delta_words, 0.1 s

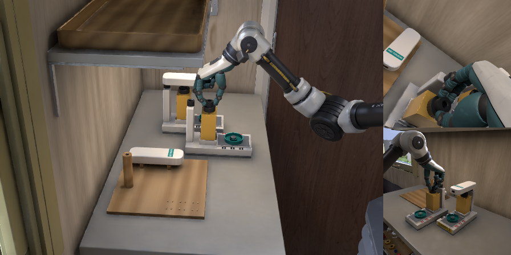R 62 554 1219, 0 100 0, -99 0 10, 17, tips 14 30 124, 24 61 125, 6 62 125, -10 40 65, -21 39 58. Base. Camera 715, 1 47 88, 100 -2 0

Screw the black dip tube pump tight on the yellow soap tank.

R left 1 cw 28 close 16t502513496i499493498m499494497r500500497l501500497 B500500500
